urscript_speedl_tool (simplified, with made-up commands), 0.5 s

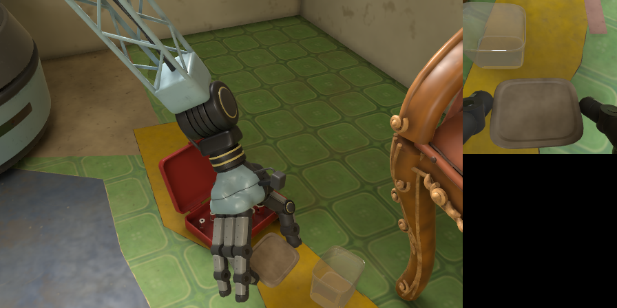R 77 639 506, 41 80 -44, -68 -6 -73, 93, tips 0 -63 176, 30 106 171, 0 54 178, -30 94 177. Camera 716, 1 63 78, 100 -1 0

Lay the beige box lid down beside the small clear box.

speedl(in_tool([-0.044, -0.004, 0.059, -0.02, -0.06, -0.02]), a=5)
rq_move(124)
set_thumb([0.000, 0.000, 0.000])
set_index([0.000, 0.000, 0.000])
set_middle([0.000, 0.000, 0.000])
set_ring([0.000, 0.000, 0.000])
